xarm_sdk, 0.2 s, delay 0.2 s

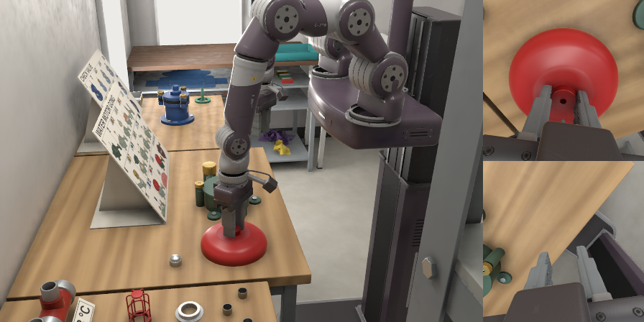R 286 -124 993, 0 0 -100, -69 -73 0, 34. L 406 280 912, 0 0 -100, -60 -80 0, 31. Base. Camera 487 1242 1545, -9 -90 -43, -99 11 -1
right.set_servo_cartesian([285.6, -124.4, 992.8, 180.0, -0.3, -43.4])
right.set_gripper_position(311)
left.set_servo_cartesian([405.8, 280.2, 911.6, -180.0, -0.3, -36.9])
left.set_gripper_position(284)
base.move(0.0, 0.0, 0.0)

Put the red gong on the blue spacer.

left.set_servo_cartesian([406.4, 269.4, 964.1, -180.0, -0.3, -39.8])
left.set_gripper_position(12)
base.move(0.2, 0.1, 0.0)
